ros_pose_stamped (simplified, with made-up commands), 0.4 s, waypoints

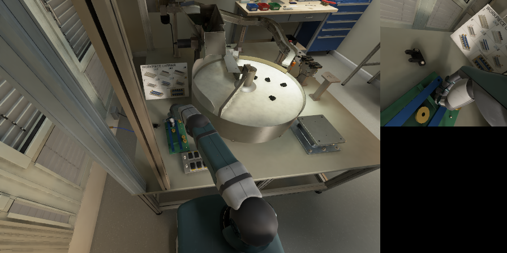R 745 234 33, -14 -5 -99, 94 30 -15, 4, tips 15 36 125, 25 55 126, 7 56 125. Base. Camera 15 167 919, 62 -5 -79, -8 -100 0
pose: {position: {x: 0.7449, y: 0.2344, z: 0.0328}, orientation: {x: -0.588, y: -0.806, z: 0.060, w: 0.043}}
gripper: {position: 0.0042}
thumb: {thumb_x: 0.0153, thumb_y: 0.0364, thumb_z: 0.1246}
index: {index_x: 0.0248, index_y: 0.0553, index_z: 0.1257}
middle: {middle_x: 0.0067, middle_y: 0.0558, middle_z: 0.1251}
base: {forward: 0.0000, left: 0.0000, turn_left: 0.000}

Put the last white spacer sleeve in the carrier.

pose: {position: {x: 0.7383, y: 0.2260, z: 0.0569}, orientation: {x: -0.593, y: -0.802, z: 0.059, w: 0.042}}
gripper: {position: 0.0000}
thumb: {thumb_x: 0.0166, thumb_y: 0.0494, thumb_z: 0.1204}
index: {index_x: 0.0229, index_y: 0.0488, index_z: 0.1235}
middle: {middle_x: 0.0062, middle_y: 0.0498, middle_z: 0.1223}
base: {forward: 0.0001, left: 0.0000, turn_left: 0.001}
